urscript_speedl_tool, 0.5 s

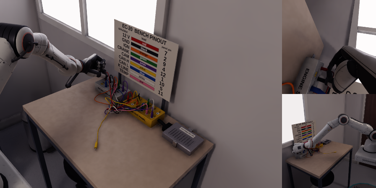R -153 701 1193, 84 50 22, -25 0 97, 0, tips 22 56 154, 26 77 157, 9 64 90, -15 60 80, -31 59 72. Base. Camera 778, 4 57 82, 100 -6 0

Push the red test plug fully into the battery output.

speedl(in_tool([-0.012, -0.001, -0.006, 0.00, 0.00, 0.00]), a=5)
rq_move(246)
set_thumb([-0.008, -0.068, 0.031])
set_index([-0.012, 0.065, 0.033])
set_middle([0.000, -0.004, 0.027])
set_ring([0.001, -0.006, 0.025])
set_little([0.002, -0.006, 0.017])
set_base([0.000, 0.000, 0.000])
